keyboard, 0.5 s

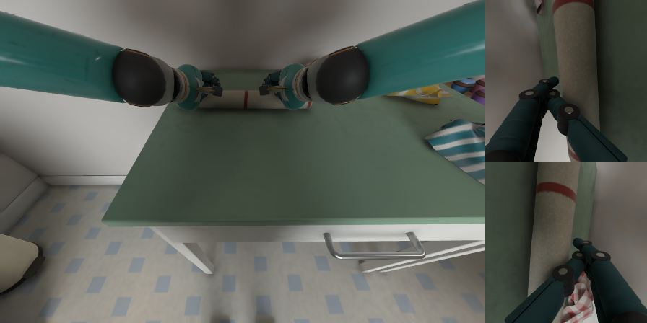R 80 210 440, -27 49 83, -16 -87 46, 0, tips 0 28 139, 12 19 156, -12 19 155. L -87 210 440, 27 48 84, -16 88 -45, 0, tips 0 -28 139, 12 -20 155, -12 -19 155. Base. Head 0 49. Camera 1041, 0 75 66, 100 0 0

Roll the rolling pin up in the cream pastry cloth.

R> a1 r1 w31 thumb 0 8 -8 index 0 -1 0 middle 0 0 2 L> a1 r1 w31 thumb 0 -8 -9 index 0 0 1
